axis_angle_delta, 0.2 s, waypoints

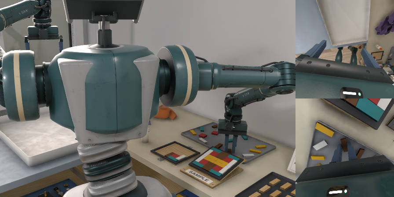R 228 -541 22, 0 0 -100, 47 88 0, 18. L 527 148 376, 0 0 -100, 0 -100 0, 110. Base. Camera -805 153 611, 91 -30 -30, -31 -95 1

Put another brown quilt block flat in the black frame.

right position: 0.0 0.0 0.0; gripper: 1.2
base: 0.0 0.0 0.0
